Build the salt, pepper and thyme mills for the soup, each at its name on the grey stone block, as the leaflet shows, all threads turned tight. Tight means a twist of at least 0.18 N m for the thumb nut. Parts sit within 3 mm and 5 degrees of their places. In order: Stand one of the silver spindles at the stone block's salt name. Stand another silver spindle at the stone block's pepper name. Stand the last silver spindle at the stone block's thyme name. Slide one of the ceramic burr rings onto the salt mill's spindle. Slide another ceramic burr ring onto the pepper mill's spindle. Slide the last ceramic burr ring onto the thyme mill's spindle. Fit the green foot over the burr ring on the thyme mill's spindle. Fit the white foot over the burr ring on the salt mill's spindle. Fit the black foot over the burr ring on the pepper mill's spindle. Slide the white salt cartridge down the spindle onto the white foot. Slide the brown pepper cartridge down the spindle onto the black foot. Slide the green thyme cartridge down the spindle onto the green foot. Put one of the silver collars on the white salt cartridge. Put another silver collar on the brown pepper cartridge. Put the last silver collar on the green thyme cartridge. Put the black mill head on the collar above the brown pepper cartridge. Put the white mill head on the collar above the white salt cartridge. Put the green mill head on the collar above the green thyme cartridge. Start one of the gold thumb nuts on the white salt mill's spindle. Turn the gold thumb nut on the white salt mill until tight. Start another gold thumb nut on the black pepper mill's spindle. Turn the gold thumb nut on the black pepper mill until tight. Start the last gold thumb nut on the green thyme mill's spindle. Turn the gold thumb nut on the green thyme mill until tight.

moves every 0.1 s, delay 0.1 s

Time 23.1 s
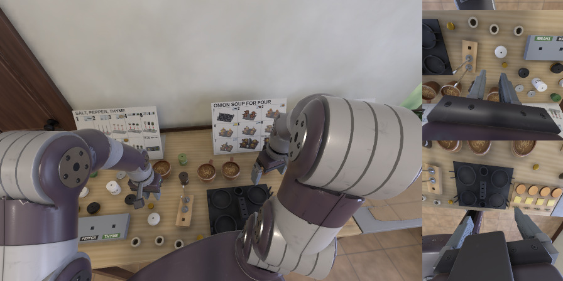C548 R551638332500600500593500538094e537536281 L453663326498600500400498509030e451550285 E478548

L547499508
L534499506
L521500503
L510500501
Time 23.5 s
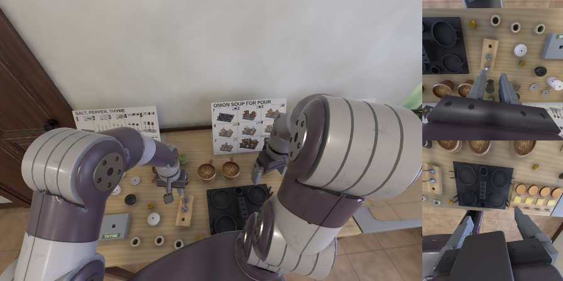C548 R551638332500600500593500538094e536536281 L471662330498600500400498509030e460552287 E478548

L503500499500499499500
hold
hold
hold
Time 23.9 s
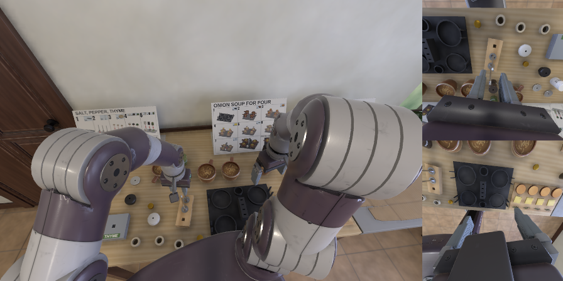C548 R551638332500600500593500538094e536536281 L474663330499600500400499508030e461553287 E478548

hold
L498500499
L497500499
L498500499
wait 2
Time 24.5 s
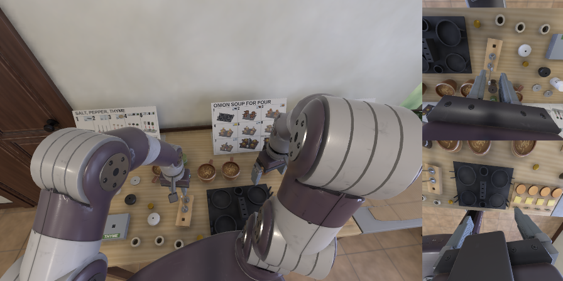C548 R551638332500600500593500538094e536536281 L474663330500600500400500508030e461553287 E478548

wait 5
L499504498
L499510498500501499500
L500519498
L500526498
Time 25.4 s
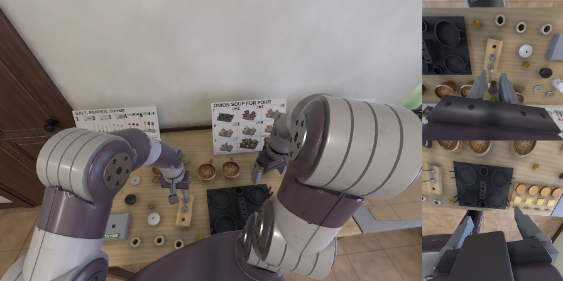C548 R551638332500600500593500538094e536536281 L474666330500600500400500509030e461554288 E478548

L500530499
L499528499
L499522499
L499514498
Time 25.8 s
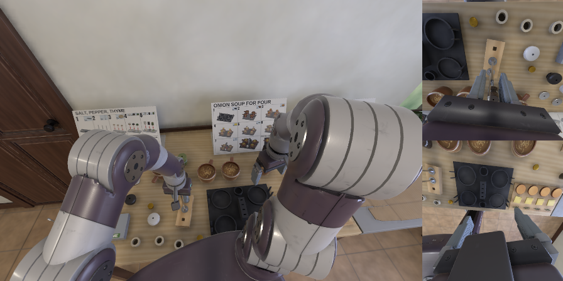C548 R551638332500600500593500538094e536536281 L474678330500600499400500509030e463561295 E478548

L500506499
hold
hold
L499499499500500500470
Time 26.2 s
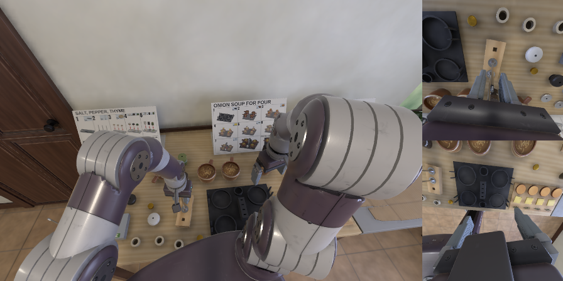C548 R551638332500600500593500538094e536536281 L474681330500600500400500509030e464563297 E478548

hold
hold
hold
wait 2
L499493499
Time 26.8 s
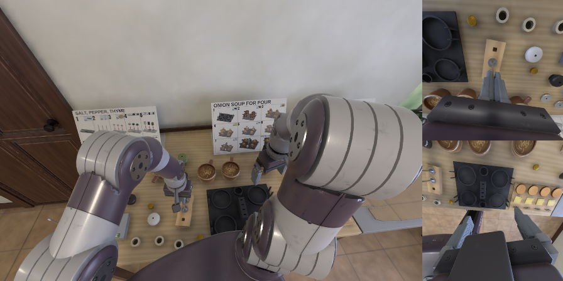C548 R551638332500600500593500538094e536536281 L474681330500600500400500509005e464563297 E478548

L499484499
L498470499
L495459498
L483456495
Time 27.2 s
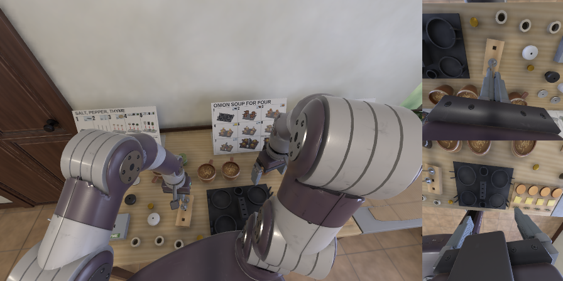C548 R551638332500600500593500538094e536536281 L473672330500600500400500509005e462559293 E478548

L469461494500499500500
L455475492500498500500
L446488491500498501500
L442496491500498501500
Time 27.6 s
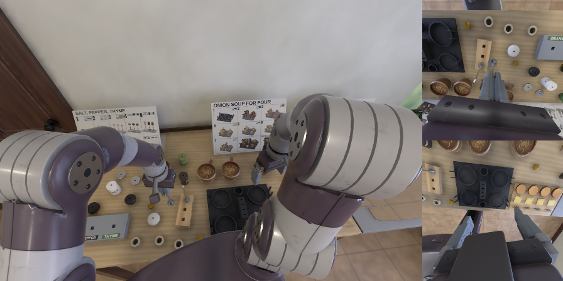C548 R551638332500600500593500538094e536536281 L459659328501600501400501507005e454549284 E478548

L442499491500498501500
L443500490499498502500
L443500490499497502500
L443500490
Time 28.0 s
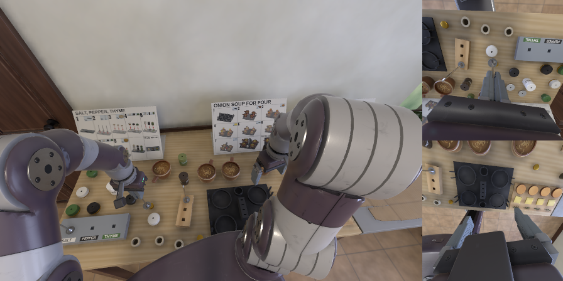C548 R551638332500600500593500538094e537536281 L436658324501600500400501504005e443548281 E478548

L443500490500498501500
L442500490500498501500
L442500490500498501500
L443500490500498502500
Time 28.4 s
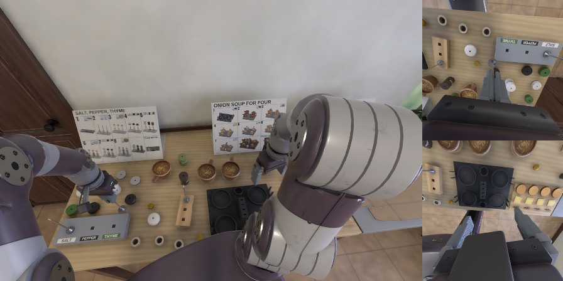C548 R551638332500600500593500538094e537536281 L412658321502600500400502501005e432549279 E478548

L444501490500497502500
L444504490
L447511490500498501500
L459524492500497501500
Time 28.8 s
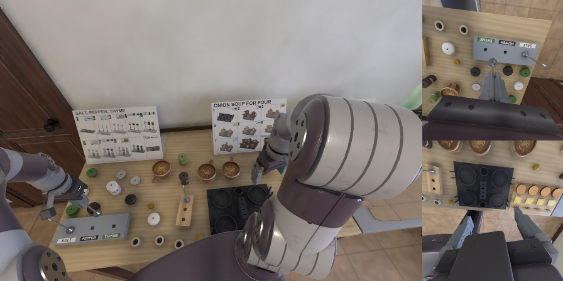C548 R551638332500600500593500538094e537536281 L389660317501600500400501498005e420552279 E478548

L473533495
L487530497500499501500
L496520498500499501500
L500509499
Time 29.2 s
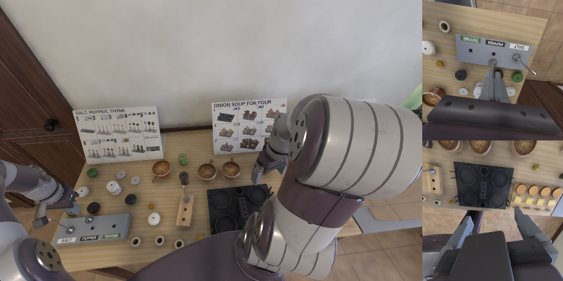C548 R551638332500600500593500538094e537536281 L379672316501600500400501495005e410561282 E478548

hold
hold
hold
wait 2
L502499499
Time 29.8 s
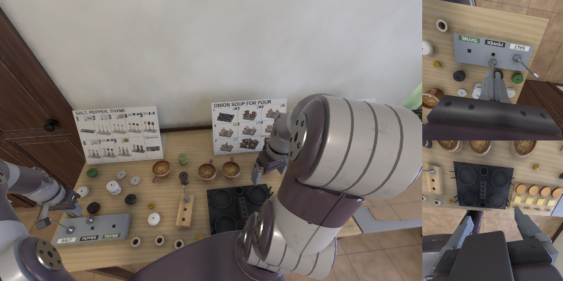C548 R551638332500600500593500538094e537536281 L379673316500600500400500495005e409563283 E478548

hold
hold
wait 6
L501500496
L501501492
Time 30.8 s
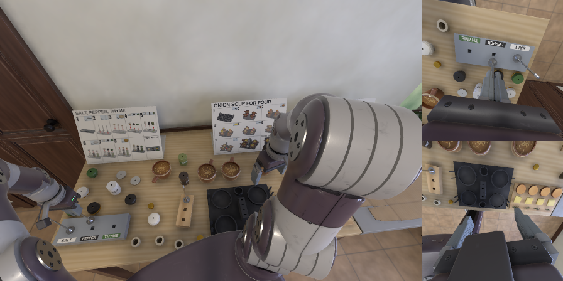C548 R551638332500600500593500538094e537536281 L379673316500600500400500495005e409563283 E478548

L501503488
L501504486500499501500
L501505490
L501505495
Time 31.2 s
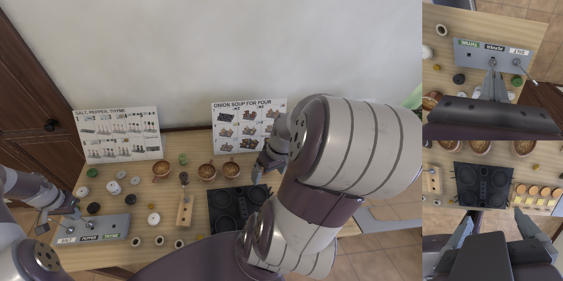C548 R551638332500600500593500538094e537536281 L379675312500600500400500494005e408562282 E478548

hold
hold
hold
hold
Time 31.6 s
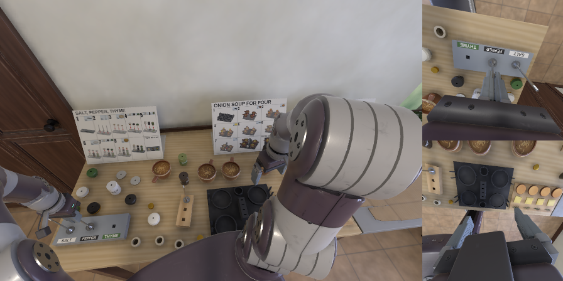C548 R551638332500600500593500538094e537536281 L380676311500600500400500494005e408563282 E478548

L501500499
L501502499
L501504499
L500505499
L500505499
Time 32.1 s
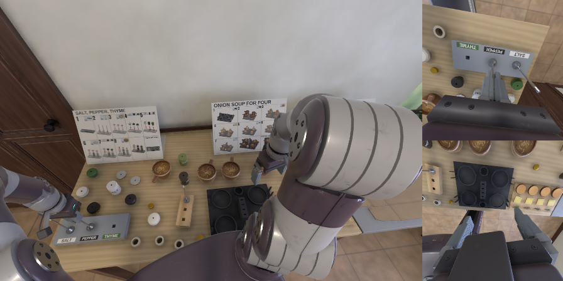C548 R551638332500600500593500538094e537536281 L380678311500600500400500494005e408563282 E478548

L500504499
L501504499
L501504499
L501504499
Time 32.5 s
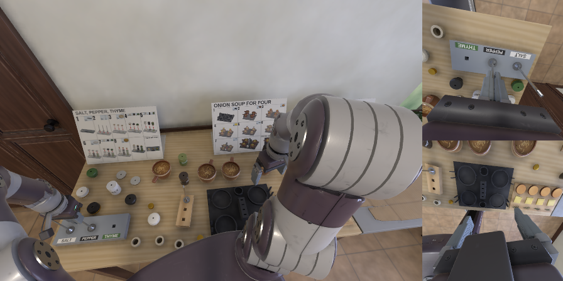C548 R551638332500600500593500538094e537536281 L380680311500600500400500494005e407565283 E478548

L500504499
L500504499
L501499499
hold
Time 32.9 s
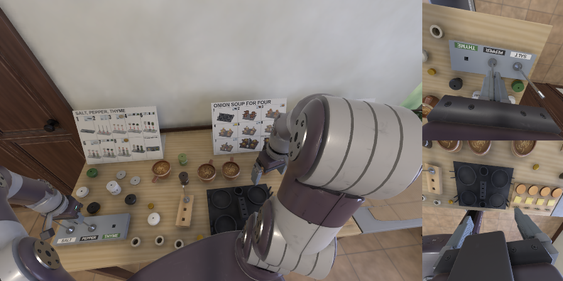C548 R551638332500600500593500538094e536536282 L379681311500600500400500494005e406566284 E478548

hold
hold
hold
hold
L500499499500500500519
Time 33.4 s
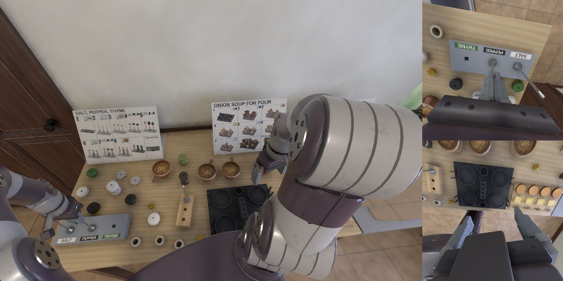C548 R551638332500600500593500538094e537536281 L380681311500600500400500494005e406566283 E478548

hold
hold
hold
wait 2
L501493499
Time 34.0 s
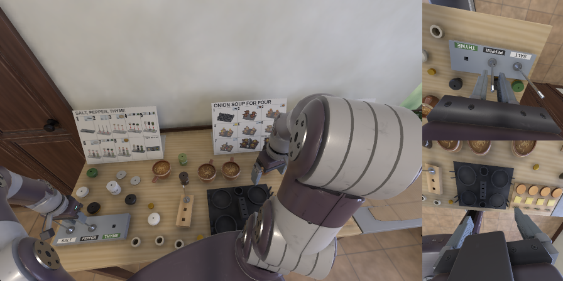C548 R551638332500600500593500538094e537536281 L379681311500600500400500494024e406566283 E478548

L501486499
L501473500
L504464501
L517465505500500499500
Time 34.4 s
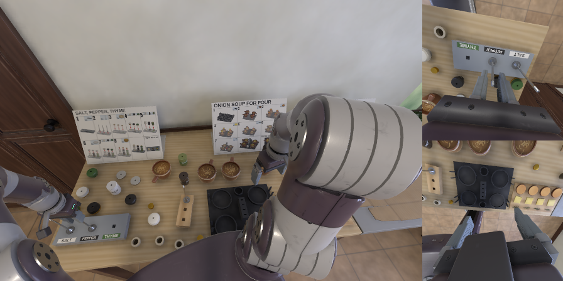C548 R551638332500600500593500538094e537536281 L380675311500600500400500494024e409562281 E478548

L533473509500500499506
L544484514
L550493516
L552498516
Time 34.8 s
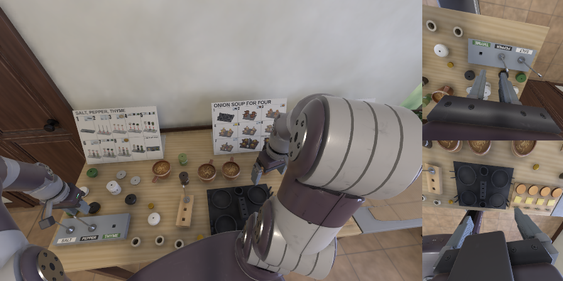C548 R551638332500600500593500538094e537536281 L391664314500600500400500494030e419554279 E478548

L552499516
L552499516500499499500
L552499516
L553498516
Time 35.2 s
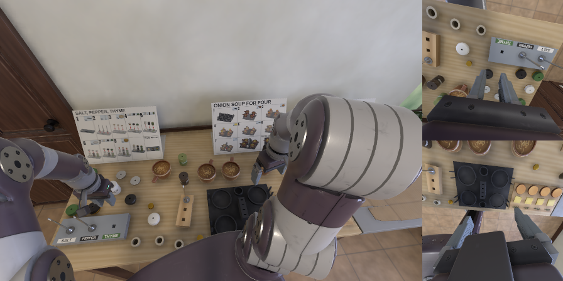C548 R551638332500600500593500538094e537536281 L412663321499600500400499493030e430552282 E478548

L553498516
L552499516
L552499516500500498500
L553499516
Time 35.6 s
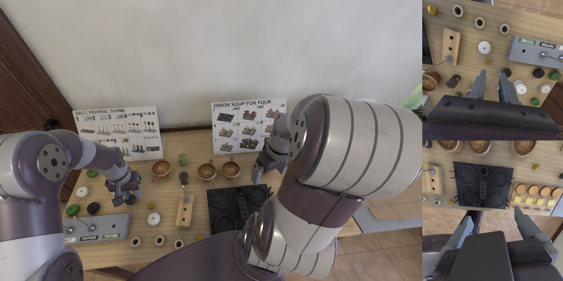C548 R551638332500600500593500538094e537536281 L434663328499600500400499493030e441552285 E478548

L553499516
L552499515
L551498515501499499500
L548498514
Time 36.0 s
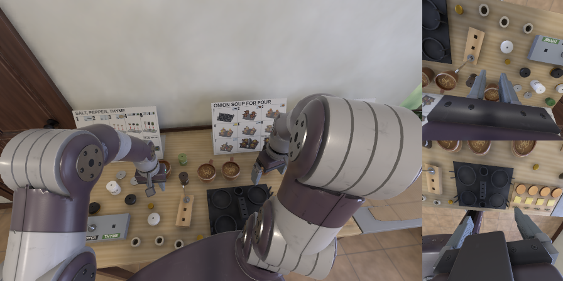C548 R551638332500600500593500538094e537536281 L455663335499600499400499492030e452554289 E478548

L542499512
L531500508500500498500
L519500505
L509499502
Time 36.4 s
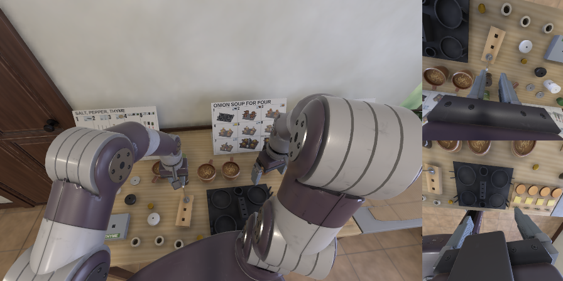C548 R551638332500600500593500538094e536536281 L472662340499600500400499491030e460557292 E478548

hold
hold
hold
hold
hold
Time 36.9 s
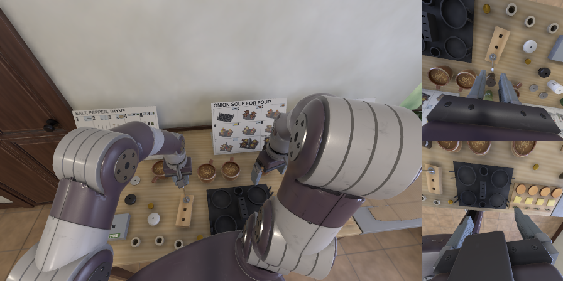C548 R551638332500600500593500538094e536536281 L475662341500600500400500491030e461557293 E478548

L498500499
hold
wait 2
L499504499
L498510498
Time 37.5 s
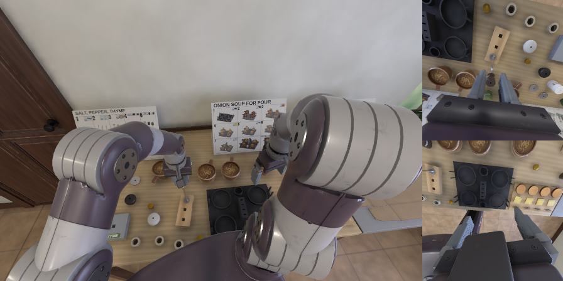C548 R551638332500600500593500538094e536536281 L475662341500600500400500491030e461557293 E478548

L498520498500500501500
L499527499
L499530499
L499529499
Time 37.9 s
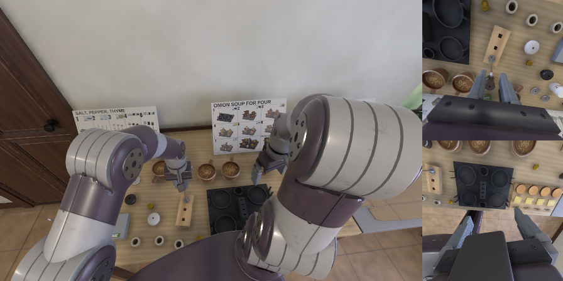C548 R551638332500600500593500538094e536536281 L474670341499600499400499491030e462562296 E478548

L499522499
L499514498
L500506498
L500502498
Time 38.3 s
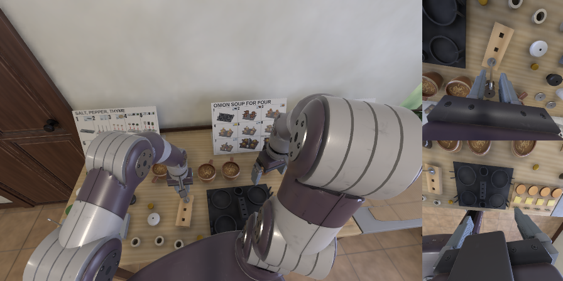C548 R551638332500600500593500538094e536536281 L474680341499600499400499491030e463568301 E478548

hold
L499499499501500500470
hold
hold
